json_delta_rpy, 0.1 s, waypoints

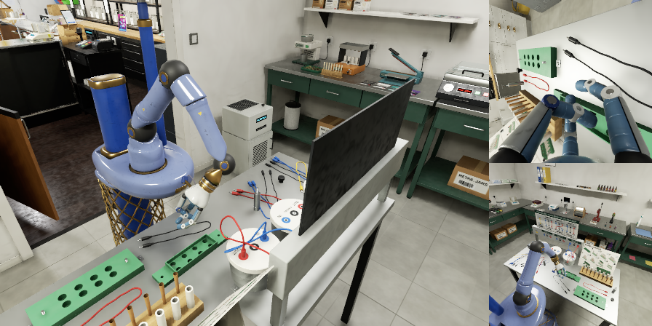R 424 -128 94, -24 -66 -71, 44 58 -69, 26, tips 0 28 102, 15 9 146, -15 9 146. Base. Camera 1102 -564 794, -57 64 -51, 75 67 2

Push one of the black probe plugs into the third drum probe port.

{"arm": {"position": {"x": -38.9, "y": -25.8, "z": -41.0}, "rotation": {"roll": -1.7, "pitch": 10.2, "yaw": 2.7}, "thumb": {"thumb_x": 0.0, "thumb_y": -0.1, "thumb_z": -0.6}, "index": {"index_x": -0.7, "index_y": -0.5, "index_z": 0.1}, "middle": {"middle_x": -0.7, "middle_y": 0.0, "middle_z": 0.2}}, "base": {"forward": 0.4, "left": 0.1, "turn_left": 0.0}}
